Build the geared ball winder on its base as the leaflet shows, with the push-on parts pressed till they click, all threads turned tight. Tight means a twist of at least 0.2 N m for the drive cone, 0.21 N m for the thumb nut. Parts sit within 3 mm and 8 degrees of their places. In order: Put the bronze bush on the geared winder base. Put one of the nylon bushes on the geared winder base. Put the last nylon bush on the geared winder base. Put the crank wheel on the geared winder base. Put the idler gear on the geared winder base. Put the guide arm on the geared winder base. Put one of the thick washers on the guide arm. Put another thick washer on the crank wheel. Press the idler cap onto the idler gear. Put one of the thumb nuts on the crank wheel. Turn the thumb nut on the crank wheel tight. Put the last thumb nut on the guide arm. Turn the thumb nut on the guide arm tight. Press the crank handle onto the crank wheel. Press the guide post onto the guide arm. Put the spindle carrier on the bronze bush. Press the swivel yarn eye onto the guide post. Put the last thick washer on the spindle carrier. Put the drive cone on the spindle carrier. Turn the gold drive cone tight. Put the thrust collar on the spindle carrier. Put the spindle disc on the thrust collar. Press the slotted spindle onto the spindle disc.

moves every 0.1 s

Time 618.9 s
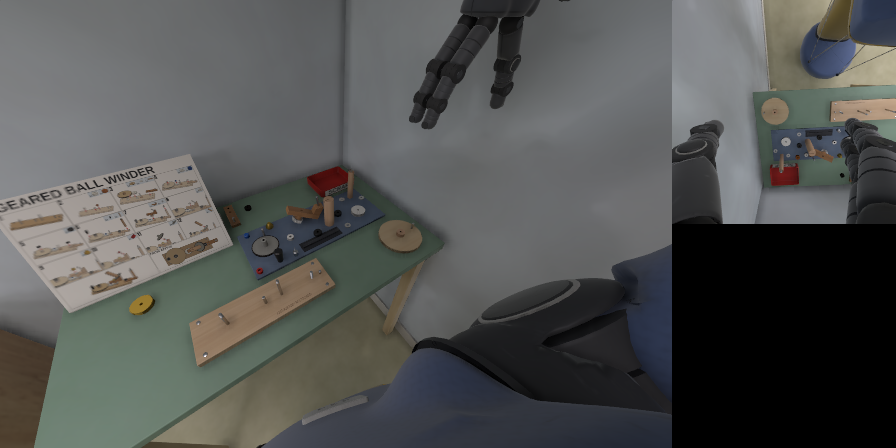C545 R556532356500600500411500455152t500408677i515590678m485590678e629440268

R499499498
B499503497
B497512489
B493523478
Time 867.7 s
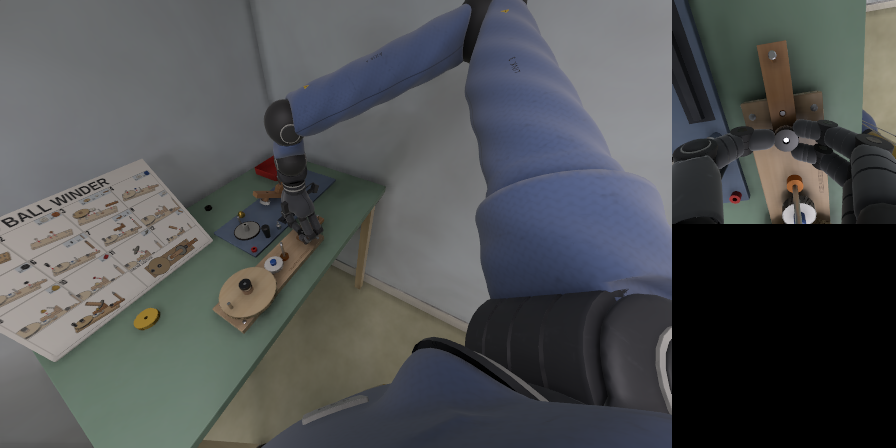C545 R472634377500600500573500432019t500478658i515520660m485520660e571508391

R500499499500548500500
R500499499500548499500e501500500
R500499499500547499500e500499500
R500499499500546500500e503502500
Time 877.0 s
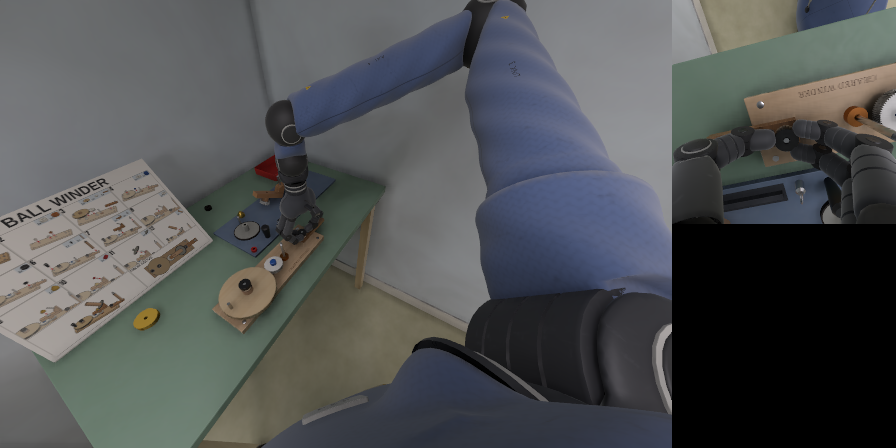C545 R473635377500600500427500432017t500479658i515519660m485519660e573510391

R500498498500522500500
R500498499500516500500e502502500
R499498499500511500500
R499498499500509500500
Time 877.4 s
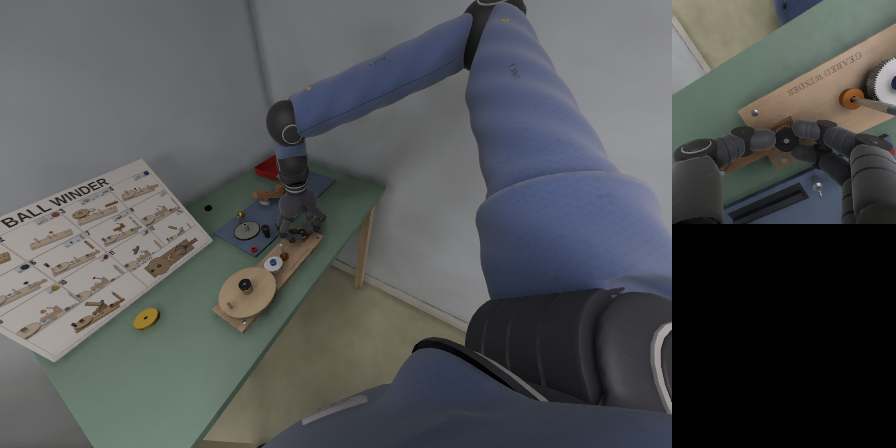C545 R473635376500600500410500456017t500479658i515518659m485519660e573511392

R499498500500508500500
R499498500500508499500
R499498500500508499500i500490495m500486493
R499498500500509500500
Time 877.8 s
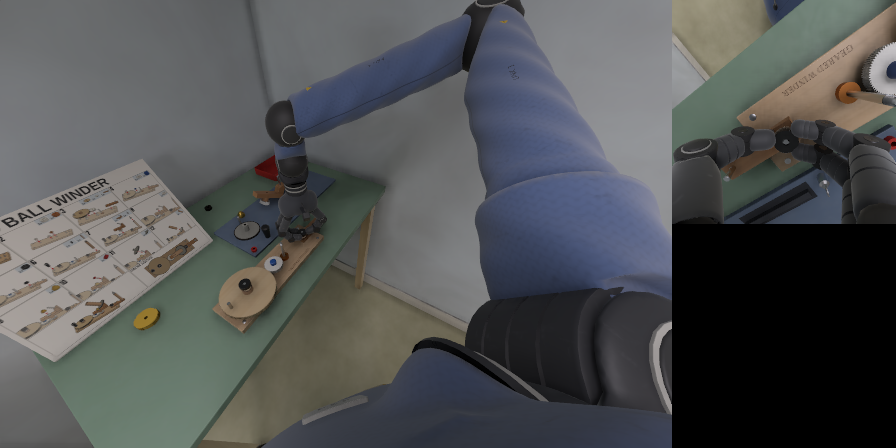C545 R473635376500600500406500466017t500479658i515517659m485520660e573512392

R499498501500509500500
R499498501500509500500
R499498501500508500500
R499498501500508500500
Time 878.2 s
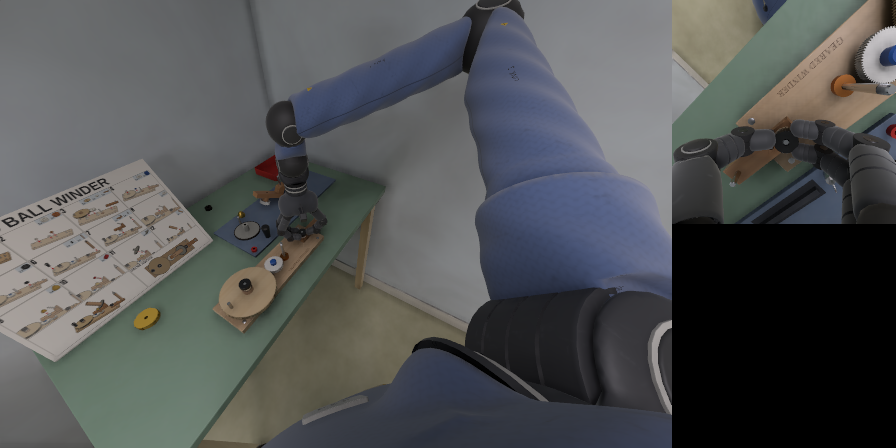C545 R474635376500600500403500477017t500479658i515517659m485520660e573512392

R499498501500509500500e502501500
R499498501500509500500
R499498501500509500500
R499498501499509500500
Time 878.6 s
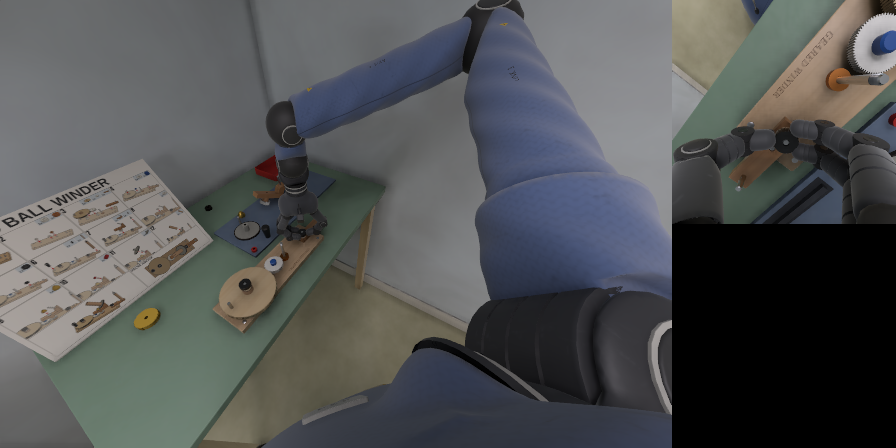C545 R474635376500600501401500488017t500479658i515516659m485520660e573512392

R500499499500497500500
hold
hold
hold
hold
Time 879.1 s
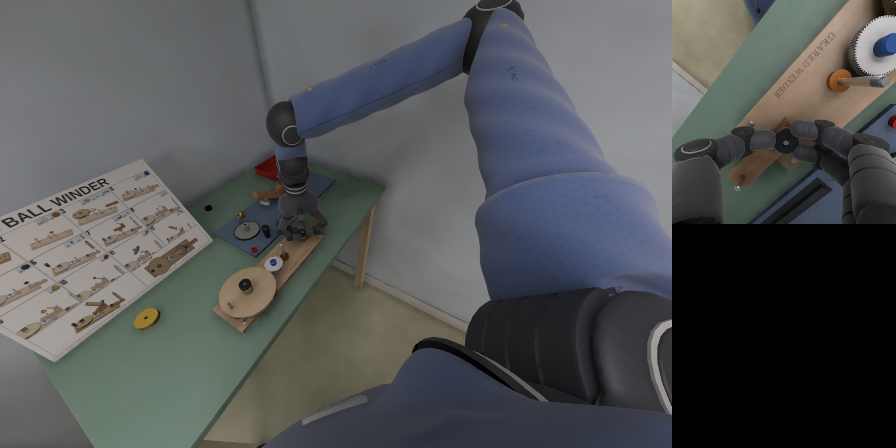C545 R474635376500600501401500484016t500479658i515516659m485520660e574513392

Rt500508496i500495498m500491496
Rt500501500i500499500m500499500
Rt500499500i500501500m500501500
Rt500497500i500502500m500502500
Rt500496500i500504500m500503500
Rt500496500i500504499m500503500
Rt500498500m500503500
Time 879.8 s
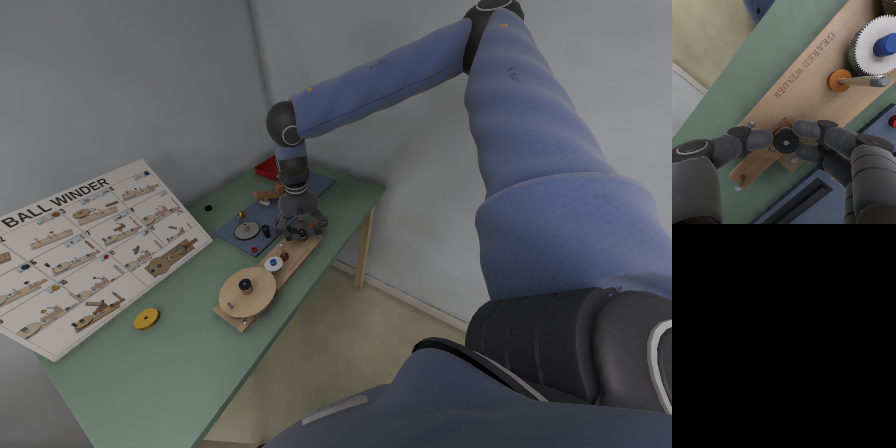C545 R474635376500600501401500485025t500475658i515520660m485524660e574513392

Ri500503500
Ri500502500m500500499
Ri500501500m500499500
Ri500502500m500499500
hold
Ri500502501
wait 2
R498492499
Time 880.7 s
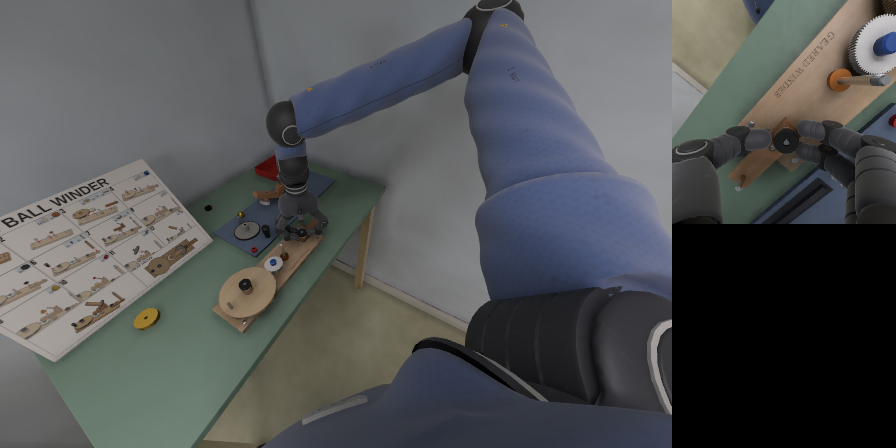C545 R474635376500600501401500485028t500474658i515525660m485525660e574513392

R497486499500498500500
R493485500500488500500e497490497
R489488500500476500500e492490498
R484490501500468500500e487491499
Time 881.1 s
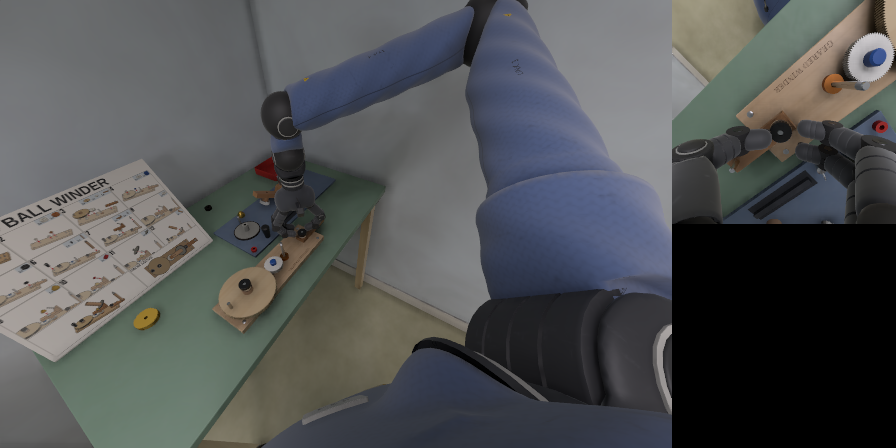C545 R472630376500600501404500473028t500474658i515525660m485525660e572508391

R481492501500465500500e484493500
R478494502500464500500e481495501
R477494502501464500500e478493500
R475495502501464501500e479494500
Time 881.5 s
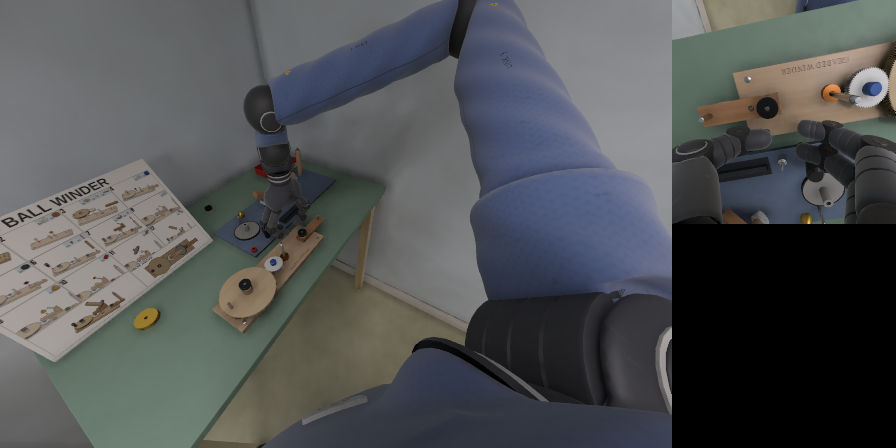C545 R462627378500600500434500425028t500474658i515525660m485525660e563505391

R475495502500464501500e478493499
R476495503500464500500
R477495502501464500500
R480495501501464501500
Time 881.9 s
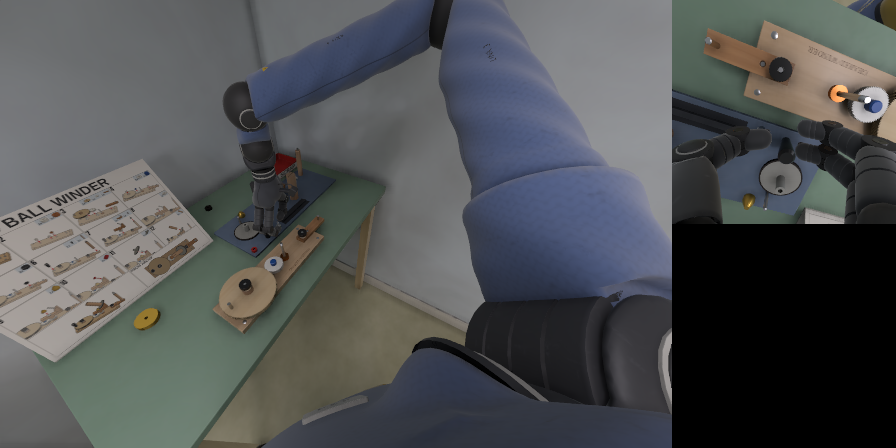C545 R452626379500600500482500402028t500474658i515525660m485525660e553501390

R482496501500464501500e484493497
R485496501500464500500e484491496
R486497501500464500500e486492496
R488497500501464501500e490494497
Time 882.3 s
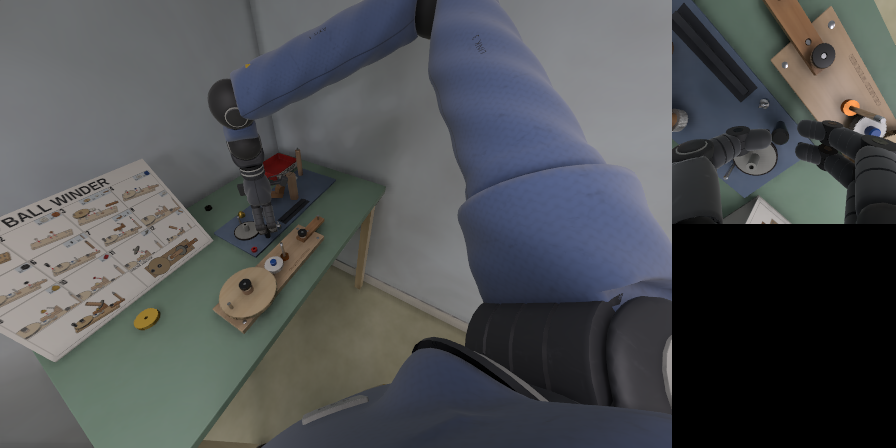C545 R446625380500600500535499406028t500474658i515525660m485525660e545497388

R491497500501464501500e491494497
R493497499501464501500e492493496
R495498499500467500500e493493496
R497498499500479500500
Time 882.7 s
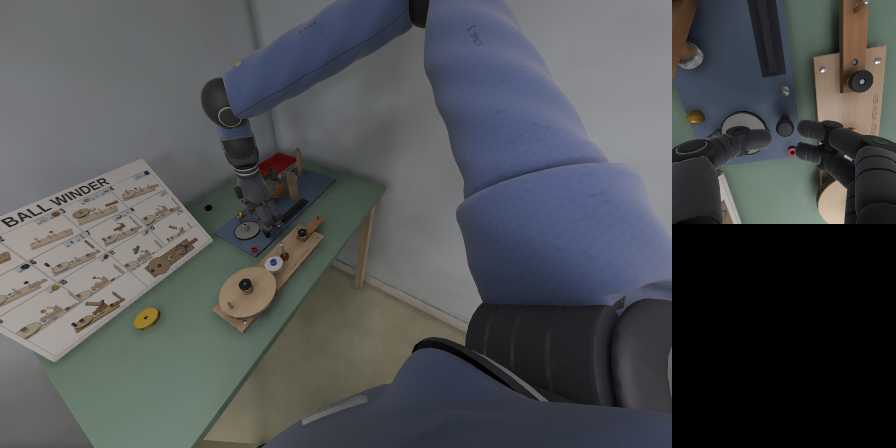C545 R443624380500600500577500436028t500474658i515525660m485525660e542493386

hold
hold
R500499499
hold
